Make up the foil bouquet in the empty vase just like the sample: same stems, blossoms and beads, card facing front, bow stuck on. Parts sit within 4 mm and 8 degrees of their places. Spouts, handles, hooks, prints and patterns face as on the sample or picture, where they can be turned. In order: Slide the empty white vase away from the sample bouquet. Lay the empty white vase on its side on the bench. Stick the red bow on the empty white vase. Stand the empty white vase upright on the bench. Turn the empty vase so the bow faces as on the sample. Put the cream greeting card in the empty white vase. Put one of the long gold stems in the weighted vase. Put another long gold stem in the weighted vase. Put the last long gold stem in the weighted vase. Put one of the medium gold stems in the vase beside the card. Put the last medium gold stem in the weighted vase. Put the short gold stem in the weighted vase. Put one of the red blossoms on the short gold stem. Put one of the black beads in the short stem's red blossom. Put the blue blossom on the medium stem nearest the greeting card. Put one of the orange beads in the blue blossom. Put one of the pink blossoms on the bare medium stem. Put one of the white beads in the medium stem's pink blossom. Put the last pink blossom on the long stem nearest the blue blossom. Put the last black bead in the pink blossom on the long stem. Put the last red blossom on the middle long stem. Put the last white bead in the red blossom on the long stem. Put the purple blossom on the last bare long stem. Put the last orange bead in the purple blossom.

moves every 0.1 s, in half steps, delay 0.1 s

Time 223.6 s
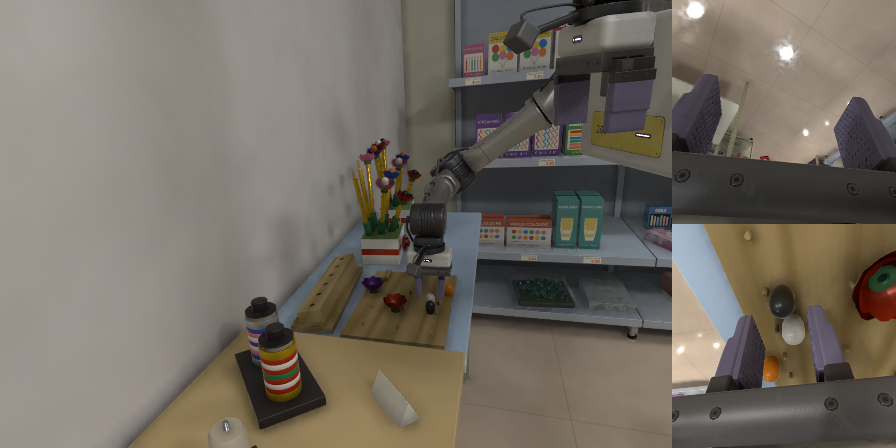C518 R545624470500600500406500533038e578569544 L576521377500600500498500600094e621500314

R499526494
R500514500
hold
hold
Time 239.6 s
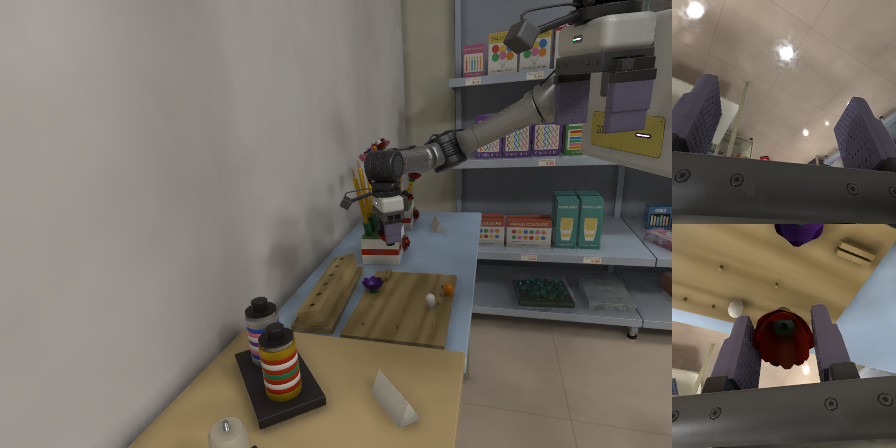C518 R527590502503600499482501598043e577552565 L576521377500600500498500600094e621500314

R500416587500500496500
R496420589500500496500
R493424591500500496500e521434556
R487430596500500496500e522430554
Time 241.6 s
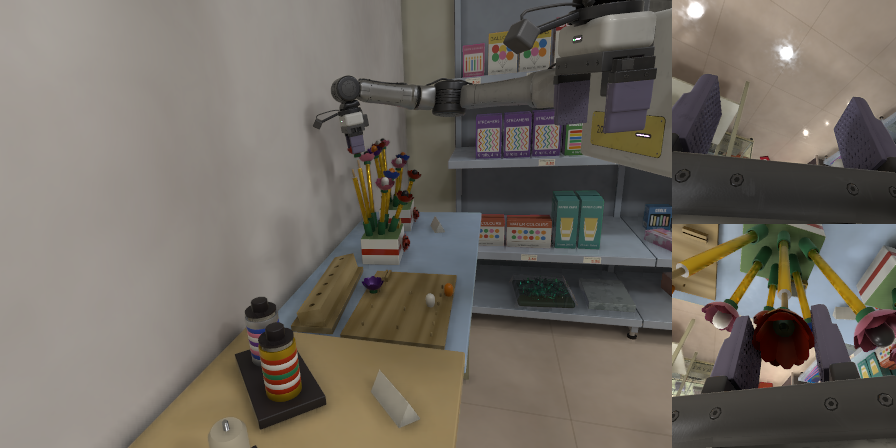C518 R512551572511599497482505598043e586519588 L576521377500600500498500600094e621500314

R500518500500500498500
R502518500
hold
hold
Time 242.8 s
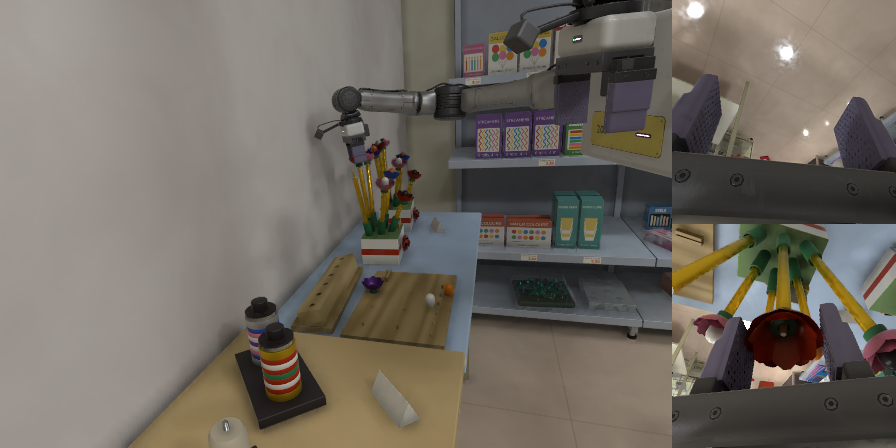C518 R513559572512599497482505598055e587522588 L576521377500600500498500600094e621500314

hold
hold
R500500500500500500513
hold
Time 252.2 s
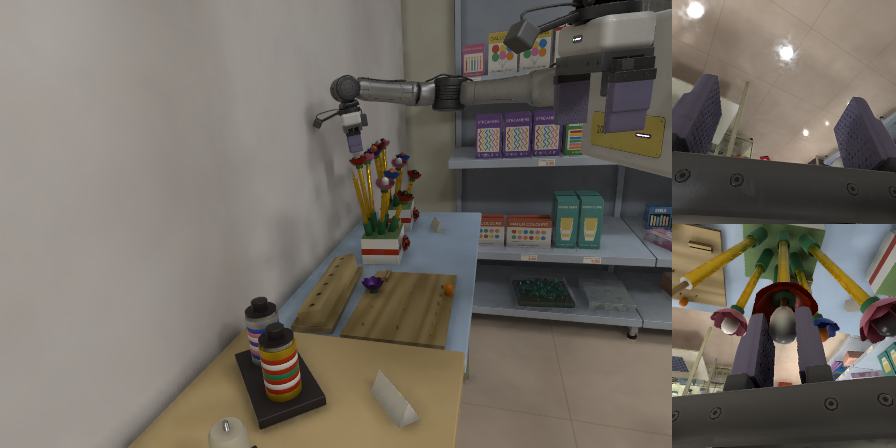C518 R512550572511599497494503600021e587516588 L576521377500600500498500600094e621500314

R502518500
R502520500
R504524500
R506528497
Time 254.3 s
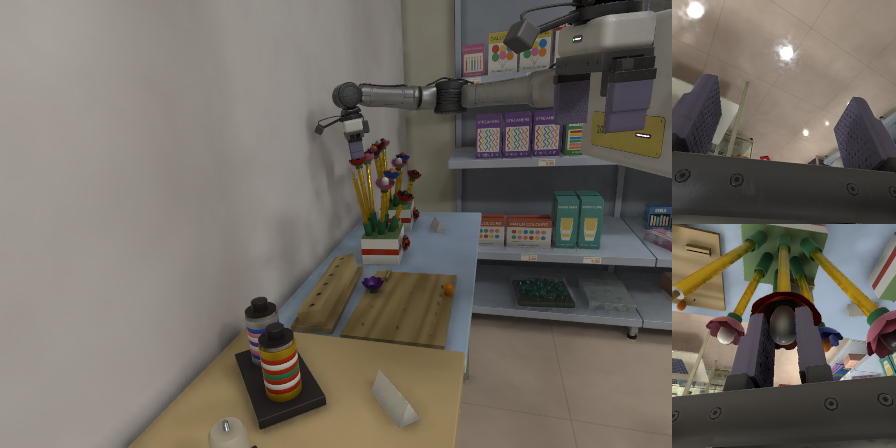C518 R513555572511599497494504600021e588518589 L576521377500600500498500600094e621500314

hold
hold
hold
R500498498
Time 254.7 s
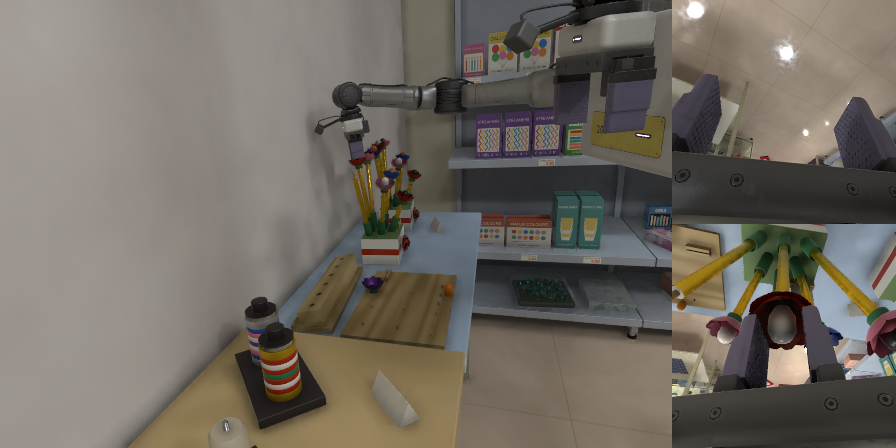C518 R513555572511599497494504600031e588518589 L576521377500600500498500600094e621500314

R498486498502500498500
R489466495
R472436485500500502500
R460422470
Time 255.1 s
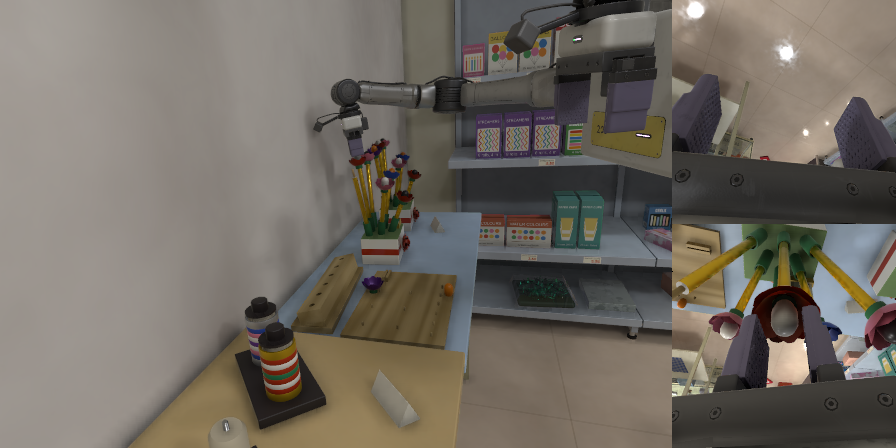C518 R511549571511599497495503600031e584515586 L576521377500600500498500600094e621500314

R458432453502500502500
R466464438502500504500
R483518425
R496562418500500502500e491528489
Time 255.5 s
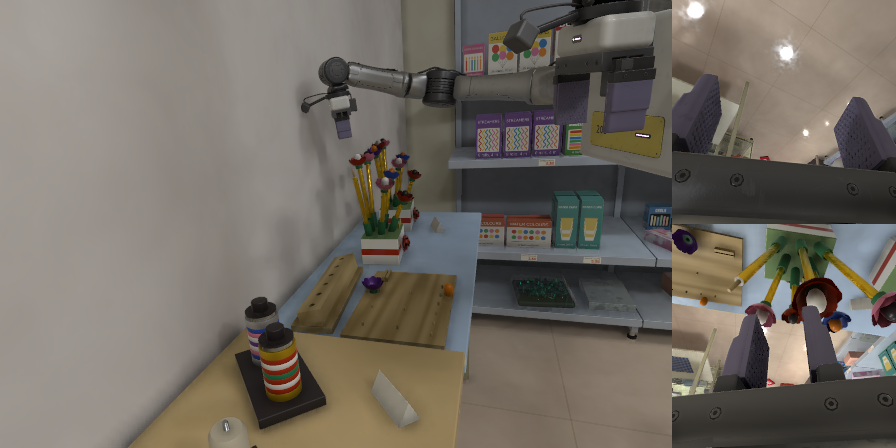C518 R503538560509600498494502600031e577512578 L576521377500600500498500600094e621500314

R504582415500500504500
R504582415
R506584415500500502500
R506584415500500502539
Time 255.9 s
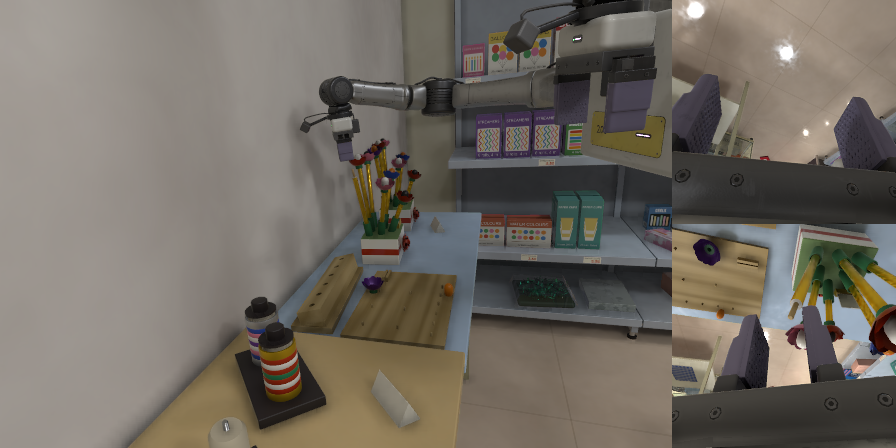C518 R504556541507600499495501600031e575521574 L576521377500600500498500600094e621500314

R506586419500500504500
R507588421
R511592426500500502500e489542471
R516596434500500504500e493540477
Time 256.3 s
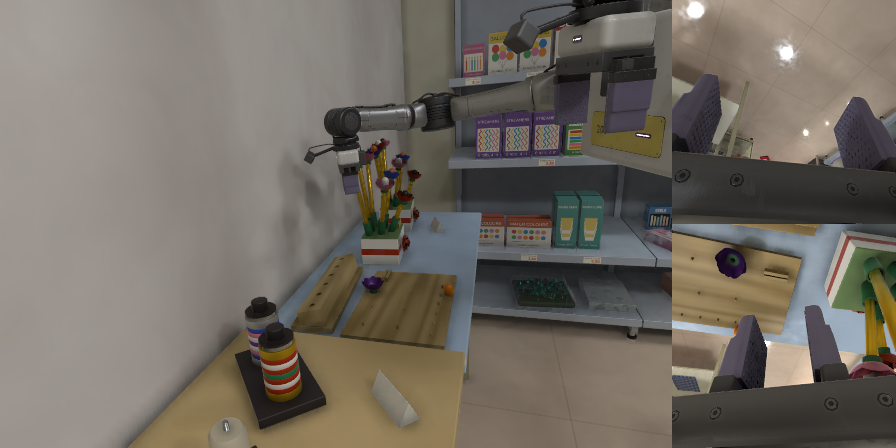C518 R506575523505600500494501600043e572531568 L576521377500600500498500600094e621500314

R519600439
R522602447500500502500
R527606453500500504500
R528604460
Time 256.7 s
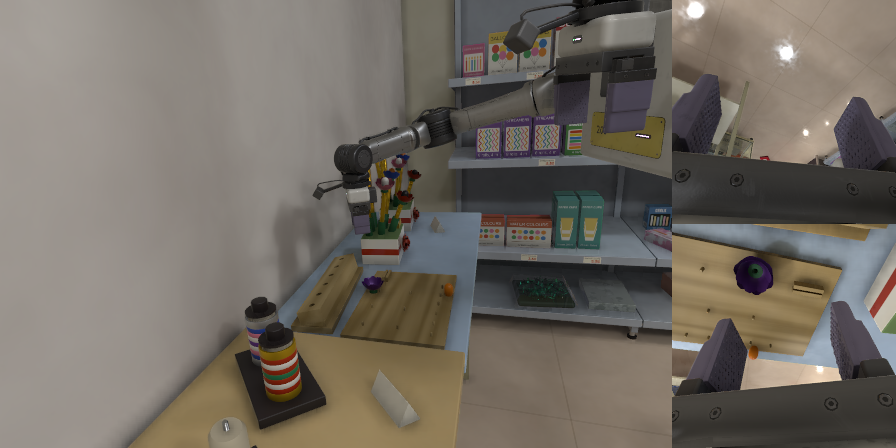C518 R510595511503600500495500600070e571539564 L576521377500600500498500600094e621500314

R526596467
R523582471500500502500e506538479
R518560478e504524485
R511536487500500502500
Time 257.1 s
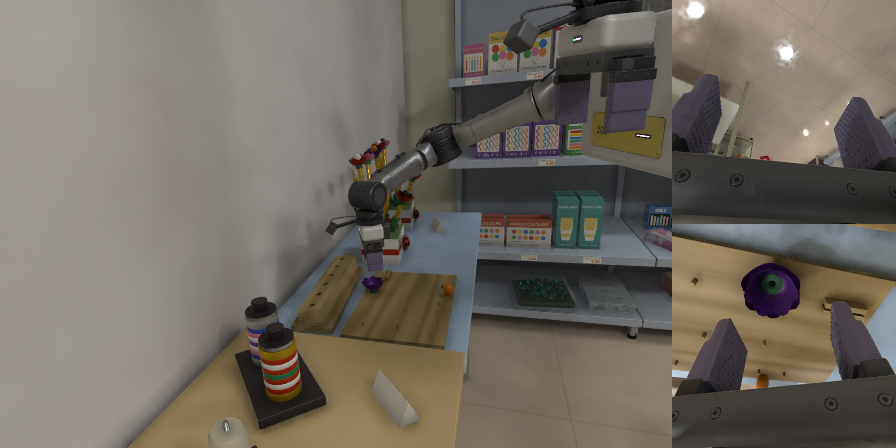C518 R517618503501600500494500600070e573551558 L576521377500600500498500600094e621500314

R504516496
hold
hold
hold
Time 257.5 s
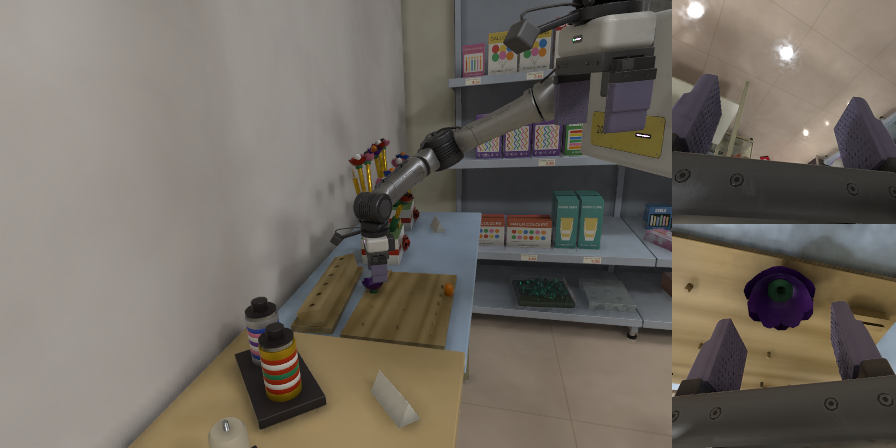C518 R518621502500600500494500600070e573552557 L576521377500600500498500600094e621500314

hold
R490510499
R482520498
R485524496
R492524497
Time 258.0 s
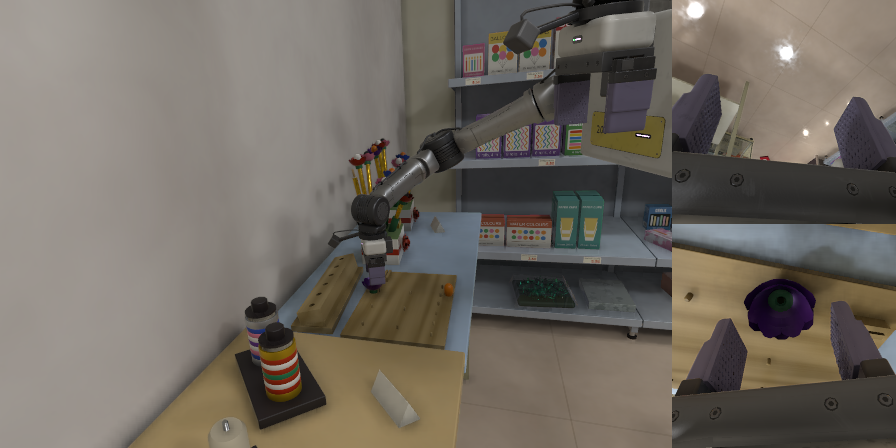C518 R515624502500600500494500600070e572554554 L576521377500600500498500600094e621500314

R496524502
R498522500
hold
R500504500
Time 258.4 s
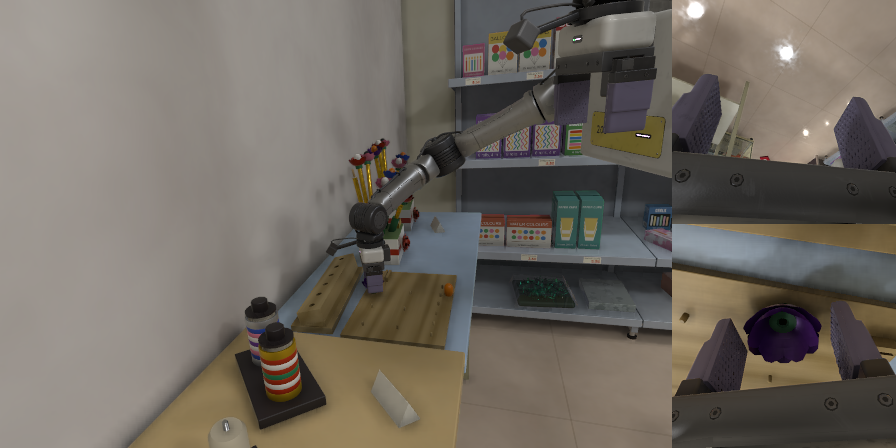C518 R514628502500600500494500600070e572555552 L576521377500600500498500600094e621500314

hold
R500500502500500500497
hold
hold
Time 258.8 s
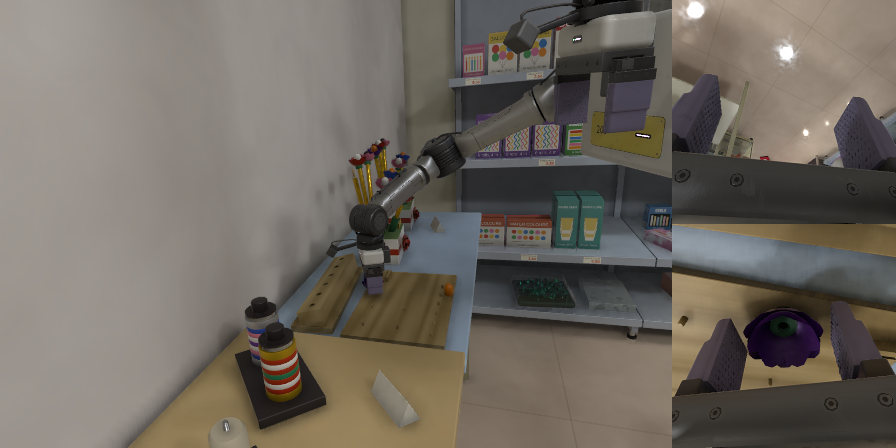C518 R514629501500600500494500600070e573556552 L576521377500600500498500600094e621500314

R500500500500500500496
hold
hold
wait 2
R500500500500500500497
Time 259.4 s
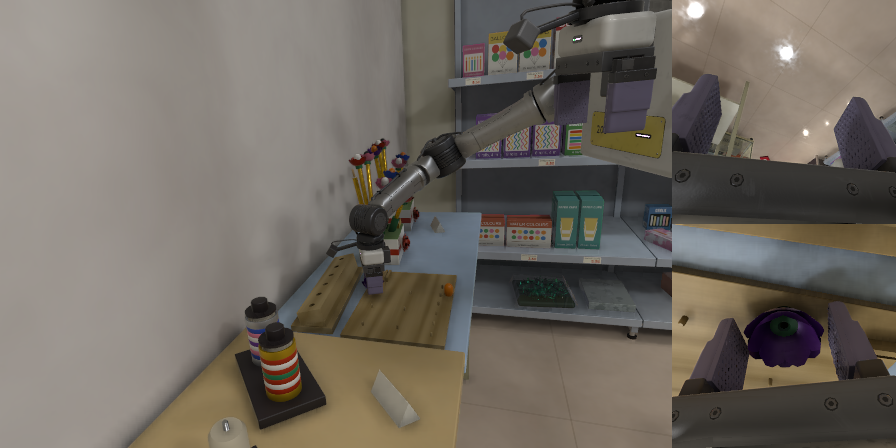C518 R514629501500600500494500600066e573556552 L576521377500600500498500600094e621500314

hold
R500500500500500500497
hold
R500500500500500500497
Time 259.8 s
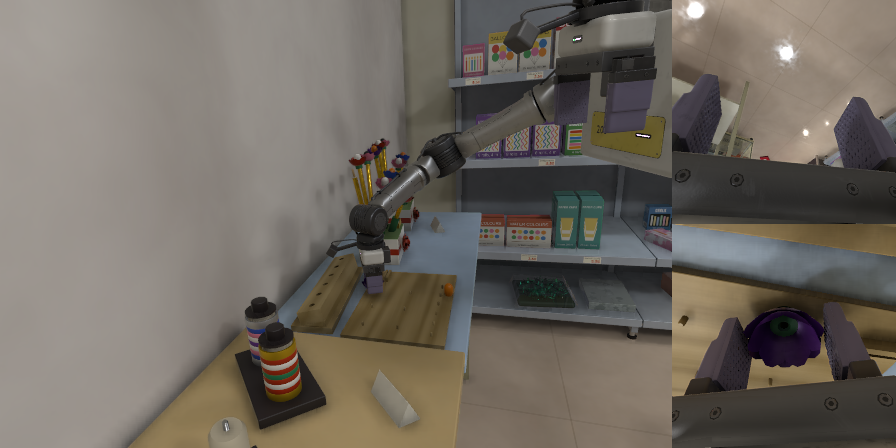C518 R514629501500600500494500600060e573556552 L576521377500600500498500600094e621500314

hold
R500500500500500500497
hold
hold
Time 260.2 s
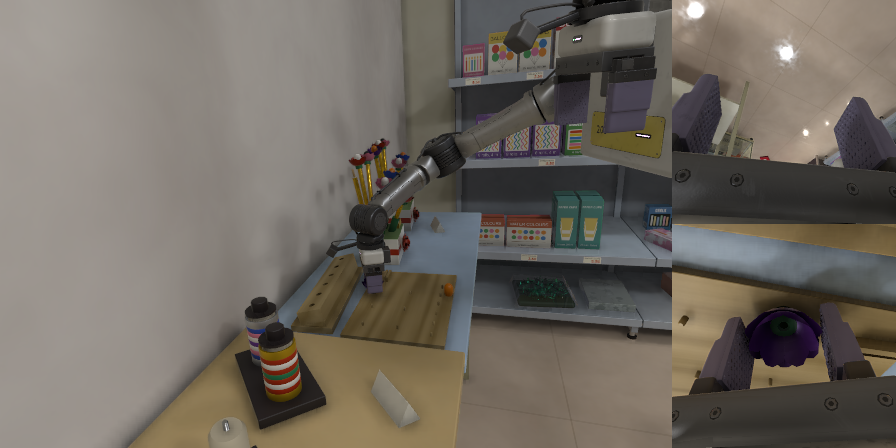C518 R514629501500600500494500600054e573556552 L576521377500600500498500600094e621500314

R500500500500500500497
hold
hold
R500500500500500500497
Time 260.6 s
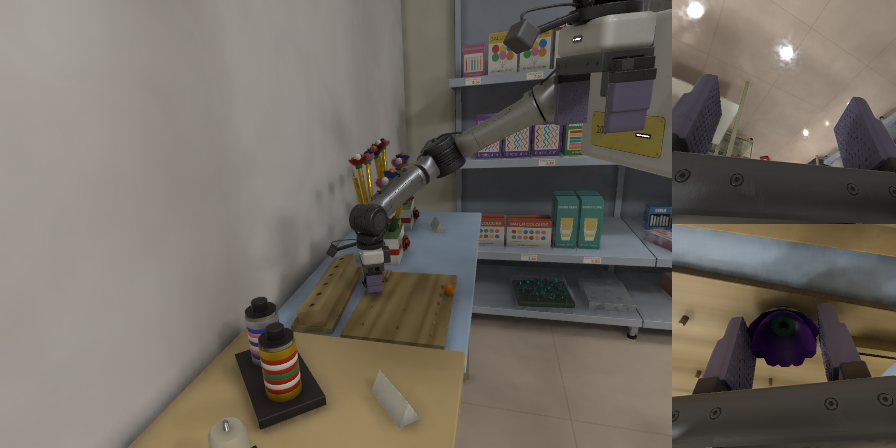C518 R514628501500600500494500600051e573556552 L576521377500600500498500600094e621500314

R500490500
R500468500
R499446506500500500497
R498432514502498498500
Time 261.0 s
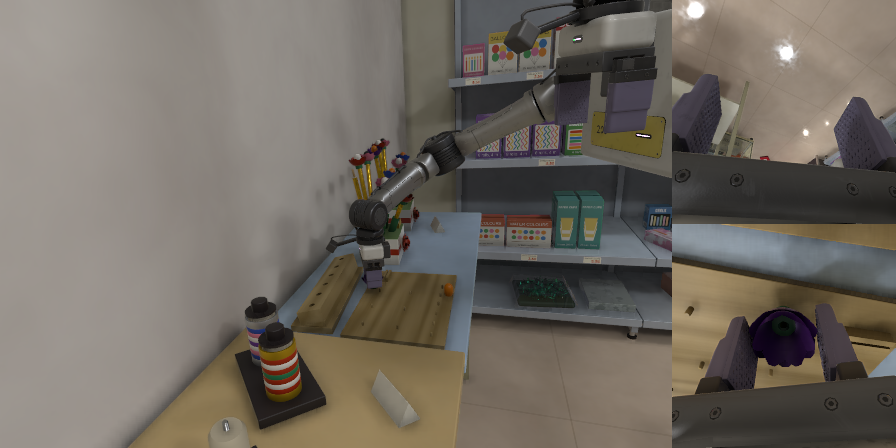C518 R514622502500600500494500600047e572553555 L576521377500600500498500600094e621500314

R495418529504498496500e494452531
R491406545507496495497
R489398558509494493500
R491396557509494491500
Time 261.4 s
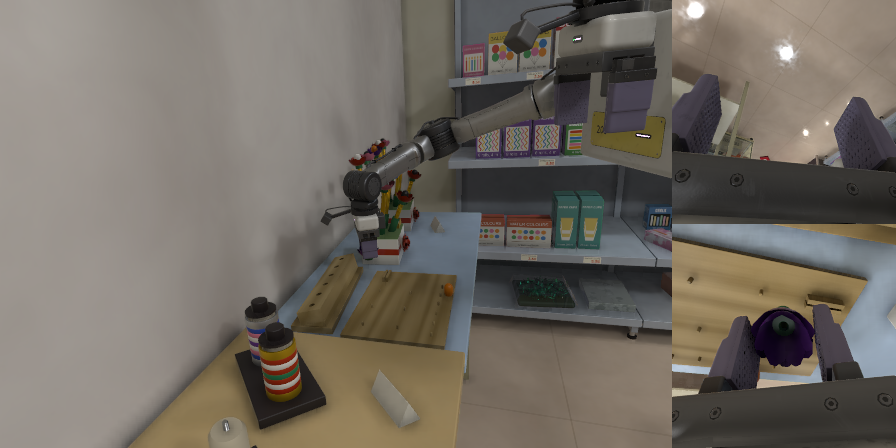C518 R513605509503600504492496600045e571545560 L576521377500600500498500600094e621500314

R490394556509496491500
R491394557511496493497
R491394559511494493509e498438520
R491396557509494491497e500440516
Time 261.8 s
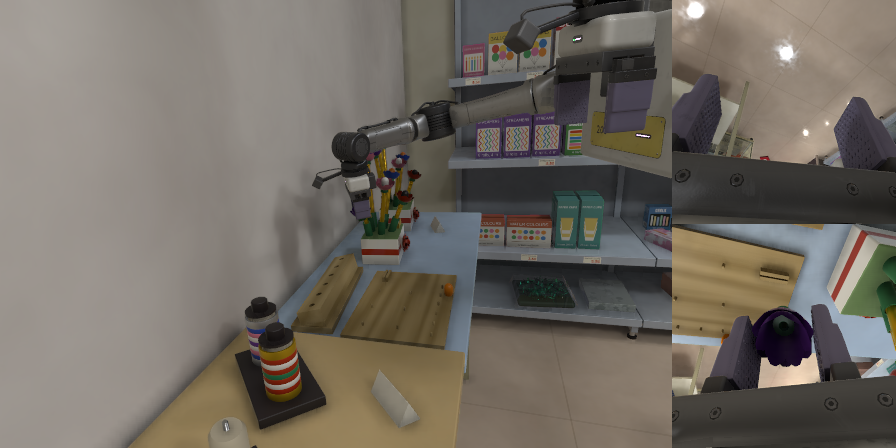C518 R510578524509599513487488598043e571529567 L576521377500600500498500600094e621500314

R491396557509494491500e499442512
R491398559509494493500e501436512
R489408562509496493509e503420510 Le500496502
R490426566509496493500e505422507
